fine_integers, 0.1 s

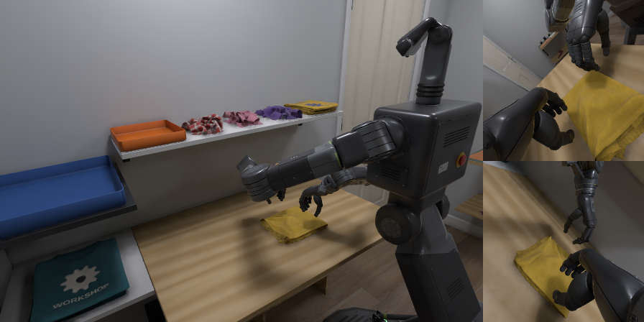R 281 157 898, 6 0 -100, 97 22 6, 39, tips 15 20 124, 21 74 125, 4 74 125, -13 75 122, -27 77 109. L 446 209 896, 0 -11 -99, 20 97 -11, 40, tips 15 -19 124, 21 -74 126, 4 -74 125, -13 -75 122, -27 -77 109. Base. Camera -410 877 1493, 81 -47 -35, -52 -85 -5
28096,15680,89843,19355,24104,543,3932,1485,1974,12420,2071,7420,12510,412,7391,12485,-1261,7522,12156,-2747,7695,10888,44577,20897,89590,3180,31064,-1699,4025,1463,-1906,12417,2114,-7420,12551,382,-7443,12513,-1278,-7473,12159,-2743,-7676,10879,0,0,0

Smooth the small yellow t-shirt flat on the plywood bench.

28270,14371,89635,21206,22725,399,3963,1496,1950,12421,2067,7443,12491,414,7398,12481,-1258,7528,12152,-2747,7712,10887,44479,19212,89258,3592,31075,-1450,4048,1474,-1883,12418,2111,-7426,12549,386,-7450,12509,-1275,-7479,12155,-2739,-7694,10878,14,-4,-1
